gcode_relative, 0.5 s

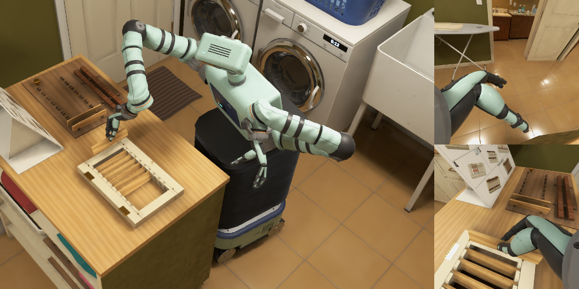R 616 -76 99, 54 40 -74, 14 -91 -39, 0, tips 13 32 104, 14 47 105, 5 37 56. L 370 398 255, 72 2 -69, 26 -93 25, 81, tips 13 10 103, 18 -89 104, 3 -89 105. Base. Camera 1101 1128 1505, -43 -52 -74, -83 55 10

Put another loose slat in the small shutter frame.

T1 G91 G1 X-5.6 Y112.7 Z-2.9 A9.9 B2.3 C-0.4 S0.0
